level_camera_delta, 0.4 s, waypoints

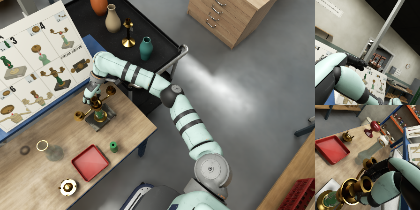R -184 869 404, 1 100 1, -69 1 -72, 23, tips 13 21 105, 21 57 105, 5 57 105. L -346 519 -55, 62 6 78, 75 27 -61, 81, tips 13 10 103, 18 -89 104, 3 -89 105. Base. Camera 1952, 10 91 41, 99 -11 0

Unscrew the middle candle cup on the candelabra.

R501500499500596501509t501496500i499505500m501505500 L501499499 B500500500
